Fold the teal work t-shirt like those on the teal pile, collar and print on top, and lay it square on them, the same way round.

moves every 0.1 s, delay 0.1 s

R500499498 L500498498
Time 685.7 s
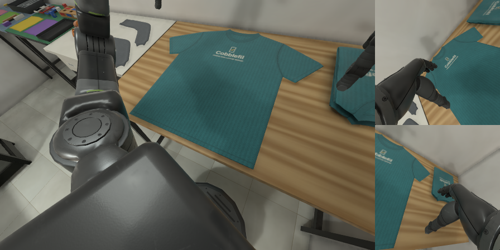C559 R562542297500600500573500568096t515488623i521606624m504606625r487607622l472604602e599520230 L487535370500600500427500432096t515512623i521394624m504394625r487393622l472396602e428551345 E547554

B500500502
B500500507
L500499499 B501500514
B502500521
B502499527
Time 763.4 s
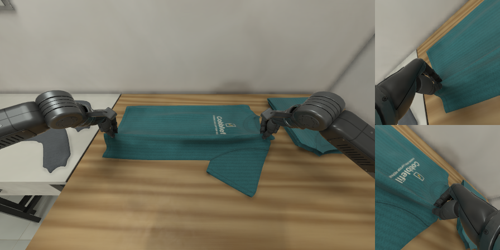C545 R573599340500600500502500600000t514536625i517551626m504551626r488548622l472549609e624576260 L429599343500600501498501400000t512463625i518449626m505449626r488453622l472451609e370549262 E500535

R500475515502500500500 L500475515502500500500
R501476516 L500476516
R500477517502500499500 L499477517502500500500
R500478518502500499500 L500477518502500500500
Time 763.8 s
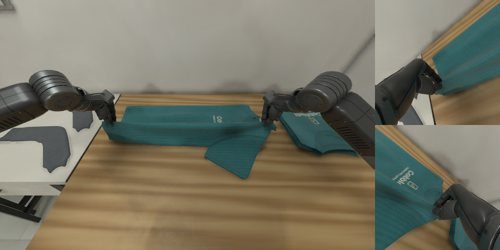C545 R573589346500600502502498600000t514536625i517551626m504551626r488548622l472549609e621574266 L429589349500600502498502400000t512463625i518449626m505449626r488453622l472451609e373546265 E500535

R500478519503500500500 L499478518503499500500
R501479519503500500500 L500479518
R501479519 L500479519502500500500e508490510
R500479519502500500500 L500479519502500500500
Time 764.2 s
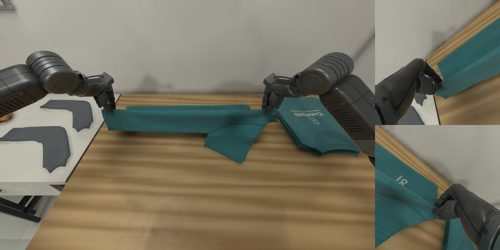C545 R573581354500600505502495600000t514536625i517551626m504551626r488548622l472549609e617572272 L429581357500600505499505400000t512463625i518449626m505449626r488453622l472451609e376544270 E500535

R500480520502500500500 L500479519503500500500
R500479520503500500500 L500479520
R500480520 L500479520502500500500
R500480520502500500500 L500480520502500500500
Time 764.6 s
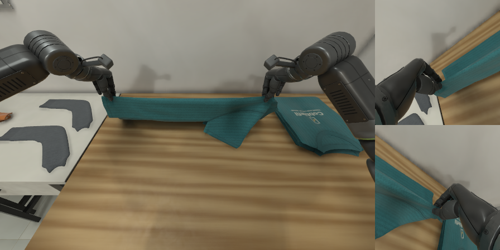C545 R573573363500600507502493600000t514536625i517551626m504551626r488547622l472549609e612568279 L429572365500600508498508400000t512463625i518449626m505449626r488453622l472451609e380540274 E500535

R500481521502500500500 L500481520502500500500
R500481521502500500500 L500482521502500500500
R500482521502500500500 L500482521502500500500
R500483522502500499500 L500482522502500500500
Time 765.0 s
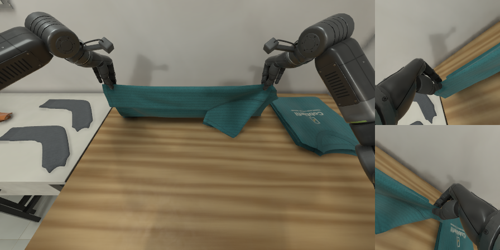C545 R574565372500600509502491600000t514536625i517551626m504551626r488547622l472549609e606563285 L429565374501600510498510400000t511463625i518449626m505449626r488453622l472451609e385537279 E500535

R500483523502500499500 L500482522502500500500
R500483523503500500500 L500483522502500500500e519490514
R500484522e484483512 L500484522
R501486520502500500500 L500485520502499501500
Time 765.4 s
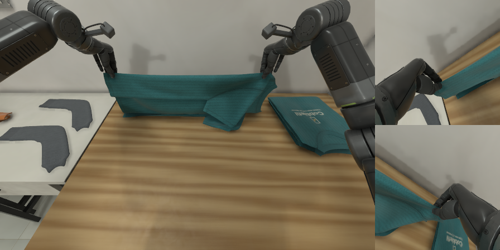C545 R574559381500599511502489599000t514536625i517551626m504551626r488547622l472549609e600557290 L429558383501599512498512401000t511463625i518449626m505449626r488453622l472451609e392534284 E500535

R501487516 L500487517
R500491512 L500491512502500500500
R500493509502500500500 L500493509
R500495504
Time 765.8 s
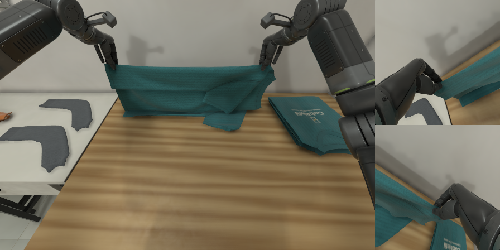C545 R574555388500599512502488599000t514536625i517551626m504551626r488547622l472549609e594551294 L429554390501599513498513401000t511463625i518449626m505449626r488453622l472451609e399531289 E500535

R500497501
hold
hold
hold
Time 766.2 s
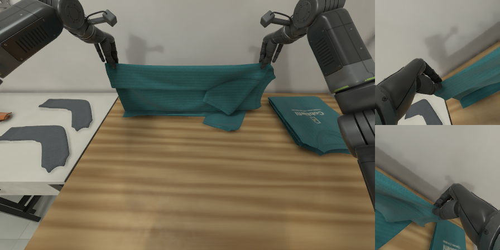C545 R574554389500599514501486599000t514536625i517551626m504551626r488547622l472549609e593550294 L429554391501599514498514401000t511463625i518449626m505449626r488453622l472451609e400531289 E500535

hold
hold
R501499498
hold
R500499498
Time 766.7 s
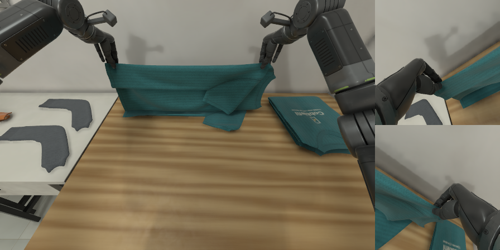C545 R574554389500599514502486599000t514536625i517551626m504551626r488547622l472549609e593550294 L429554391501599514498514401000t511463625i518449626m505449626r488453622l472451609e400531289 E500535

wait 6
R501492502501500500500 L500493503502500500500
R501486507503500500500 L500487508503500500500
R501484511504500500500 L500485512504500501500
R501487513504500500500 L500487514504500500500
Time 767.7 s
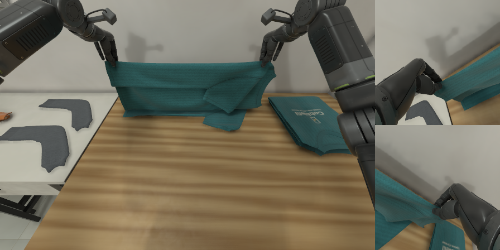C545 R574552390500599515501485599000t514536625i517551626m504551626r488547622l472549609e592549295 L429552393501599516498516401000t511463625i518449626m505449626r488453622l472451609e402531290 E500535

R500491515504500500500 L500491516504500500500
R500494517504500500500 L500494517504500500500
R500496518504500500500 L500496518504500500500
R501497517504501499500 L500497516504500500500
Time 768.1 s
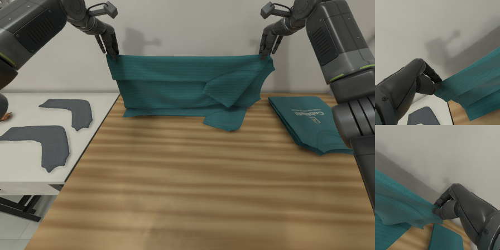C545 R574548397500598520501480598000t514536625i517551626m504551626r488547622l472549609e587545297 L429548400500598521498521402000t511463625i518449626m505449626r488453622l472451609e408530293 E500535

R500497510 L500499510
R499498503502500500500
R500498498
hold
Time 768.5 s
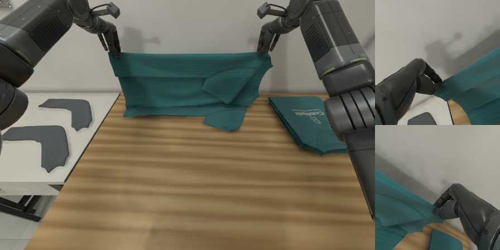C545 R574548402501597523502477597000t514536625i517551626m504551626r488547622l472549609e582542298 L429548405501597524498524403000t511463625i518449626m505449626r488453622l472451609e414530296 E500535

hold
hold
hold
hold
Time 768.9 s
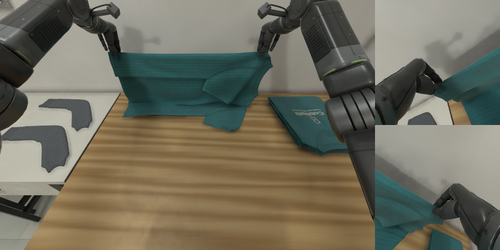C545 R574548402500597524502476597000t514536625i517551626m504551626r488547622l472549609e583543298 L429548405501597524498524403000t511463625i518449626m505449626r488453622l472451609e413530296 E500535

hold
hold
hold
hold
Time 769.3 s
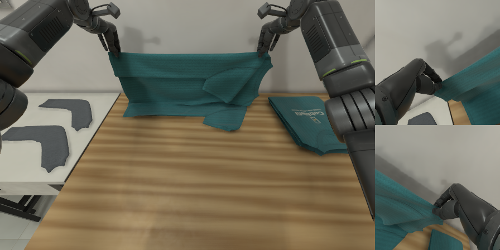C545 R574548402500597524502476597000t514536625i517551626m504551626r488547622l472549609e583543298 L429548405501597524498524403000t511463625i518449626m505449626r488453622l472451609e413530296 E500535

hold
hold
hold
hold
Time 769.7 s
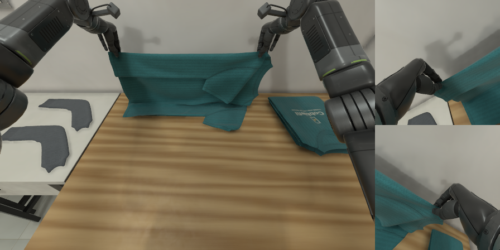C545 R574548402500597524502476597000t514536625i517551626m504551626r488547622l472549609e583543298 L429548405501597524498524403000t511463625i518449626m505449626r488453622l472451609e413530296 E500535

hold
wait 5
R500499498
R500502496499500500500 L500501495
R500506494498500500500 L501505492499499501500
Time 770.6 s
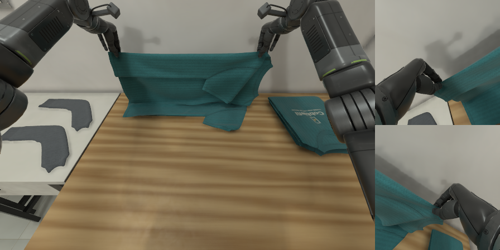C545 R574548402500597524502476597000t514536625i517551626m504551626r488547622l472549609e583543298 L429548405501597524498524403000t511463625i518449626m505449626r488453622l472451609e413530296 E500535

R500510490496500500500 L500509489497499500500
R500512486495500500500 L500512486495500500500
R500513482494500500500 L500514482494500500500
R500514479494500500500 L500514479494500500500
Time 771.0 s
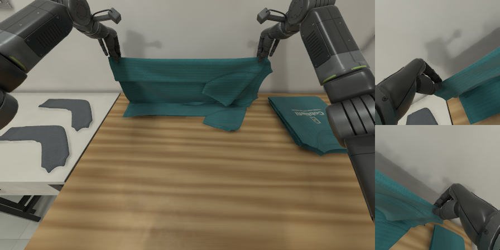C545 R574552398500598518502482598000t514536625i517551626m504551626r488547622l472549609e585546297 L429552400500598519499519402000t511463625i518449626m505449626r488453622l472451609e409532294 E500535

R500513477494500500500 L500513477494500500500
R500513476494500500500 L500513476494500500500e485501492
R500513476495500500500 L500514476494500500500
R500515478496500500500 L499515478495500500500
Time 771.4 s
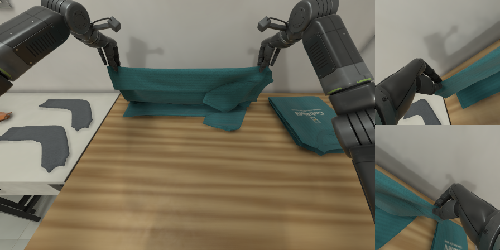C545 R574558389501599511502489599000t514536625i517551626m504551626r488547622l472549609e592552295 L429558391499599511499511401000t511463625i518449626m505449626r488453622l472451609e402533291 E500535

R500517480496500500500e514512492 L500517480496500500500
R500519481496500500500 L500519481497501500500
R500519482497500500500 L500519482497501500500
R500521482497500501500 L499520483
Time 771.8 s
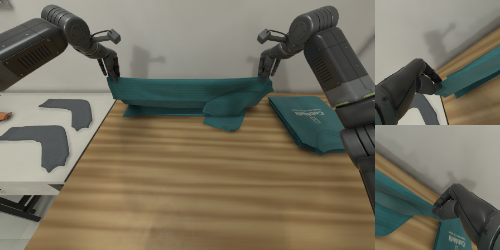C545 R574566381501600506502494600000t514536625i517551626m504551626r488547622l472549609e598557291 L429566384499600506498506400000t511463625i518449626m505449626r488453622l472451609e395535287 E500535

R500521483 L500520483498500499500
R501521484498500500500 L500521483498500500500
R501521484498500500500 L500521483498500500500
R500520483498499500500 L500520484498500500500e490505491
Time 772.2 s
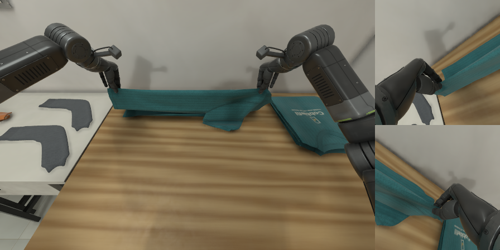C545 R574575375500600503502497600000t514536625i517551626m504551626r488547622l472549609e603564287 L429575377499600504499504400000t511463625i518449626m505449626r488453622l472451609e389539283 E500535

R500520482498499500500 L500521483498500500500
R500519482498500500500 L500519482498500500500
R500518481498500500500 L500518480498500500500
R500517479498500500500 L500517479498500500500
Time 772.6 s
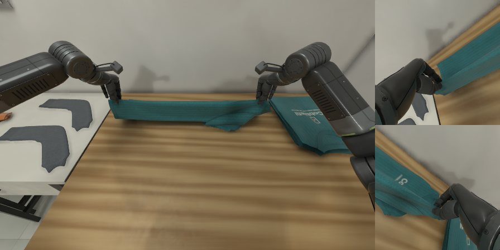C545 R574584368500600501502499600000t514536625i517551626m504551626r488547622l472549609e608570282 L429583370499600501499501400000t511463625i518449626m505449626r488453622l472451609e385542280 E500535

R500515478497500500500 L500516478498500500500
R501514477 L500514477497500500500
R500514477498500500500 L500514477
R500514477 L499514477
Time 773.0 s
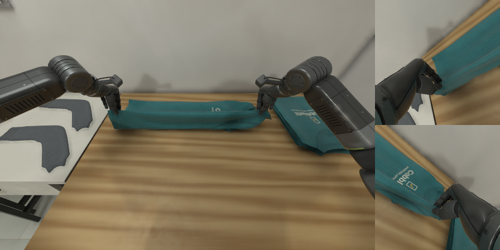C545 R574590359501600498502502600000t514536625i517551626m504551626r488547622l472549609e612574277 L429590362499600498499498400000t511463625i518449626m505449626r488453622l472451609e380545276 E500535

R500515477 L500515478499500500500
R500516478499500500500 L500516478
R500517479e512503483 L500517479
R500517480 L500517480
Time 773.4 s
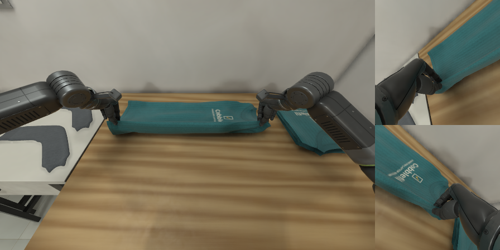C545 R573597351501600497502503600000t514536625i517551626m504551626r488547622l472549609e617577270 L429597353499600497499497400000t511463625i518449626m505449626r488453622l472451609e376547271 E500535

R500518480 L500518480e492504488
R500518480 L500518480e493504489
R500516483 L500516482e495504492
R500514486 L500514485
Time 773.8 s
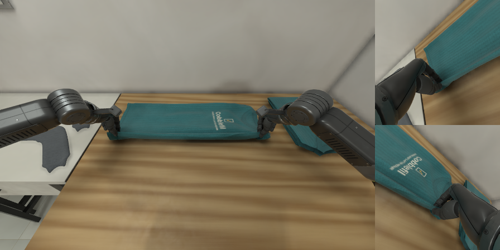C545 R573605343501600496502504600000t514536625i517551626m504551626r488547622l472549609e621578263 L428605346499600497499497400000t511463625i518449626m505449626r488453622l472451609e373550266 E500535

R500510489 L500510490
R500506492 L500507493
R500503495 L500504495
R500501498
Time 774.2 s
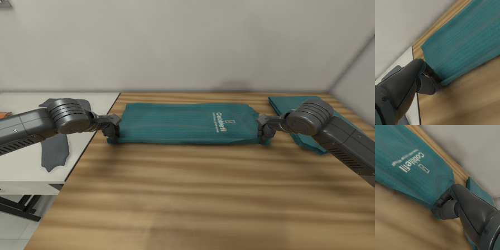C545 R573608339500600496502504600000t514536625i517551626m504551626r488547622l472549609e623579259 L428608342499600497499497400000t511463625i518449626m505449626r488453622l472451609e371551263 E500535

hold
hold
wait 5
R500500495 L500500496500500499500
R500500492500500501500 L500500492
